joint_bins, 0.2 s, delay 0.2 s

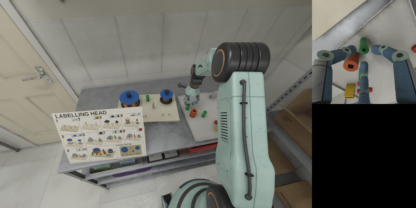R joints 15 43 87 1 46 55, 546 -153 925, 0 -1 -100, 33 -94 0, 35, tips 0 -26 147, 22 12 147, -22 13 146. Torso joints 316. Base. Head -12 50. Camera 44 194 1564, 63 -14 -76, -21 -98 0

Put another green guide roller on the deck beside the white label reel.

128 134 128 128 122 128 63 128 128 128 128 128 128 128 128 128 128 128 128 128 128 128
